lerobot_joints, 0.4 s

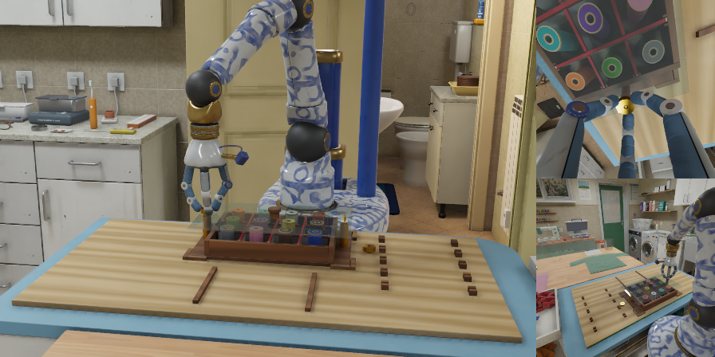R joints 15 10 -16 116 3 55 17, 387 -182 93, -1 1 -100, 65 -76 -1, 23, tips 0 -19 147, 20 5 147, -14 13 146. Torso joints 478. Base. Camera 1688 158 501, -96 -15 -25, -16 99 1
{"j1.pos": 14.9, "j2.pos": 10.1, "j3.pos": -15.6, "j4.pos": 116.1, "j5.pos": 3.4, "j6.pos": 54.7, "j7.pos": 17.2, "grip.pos": 16, "thumb_x.pos": 0.0, "thumb_y.pos": -19.4, "thumb_z.pos": 147.0, "index_x.pos": 20.1, "index_y.pos": 4.7, "index_z.pos": 146.5, "middle_x.pos": -13.9, "middle_y.pos": 13.0, "middle_z.pos": 146.3, "t1.pos": 478.3, "forward.pos": 0.0, "left.pos": 0.0, "turn_left.pos": 0.0}

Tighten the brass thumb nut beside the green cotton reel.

{"j1.pos": 14.4, "j2.pos": 9.0, "j3.pos": -15.3, "j4.pos": 115.8, "j5.pos": 3.0, "j6.pos": 56.0, "j7.pos": 17.4, "grip.pos": 26, "thumb_x.pos": 0.0, "thumb_y.pos": -26.3, "thumb_z.pos": 146.0, "index_x.pos": 23.8, "index_y.pos": 11.9, "index_z.pos": 146.1, "middle_x.pos": -20.3, "middle_y.pos": 13.5, "middle_z.pos": 146.1, "t1.pos": 478.3, "forward.pos": -0.1, "left.pos": 0.0, "turn_left.pos": 0.0}
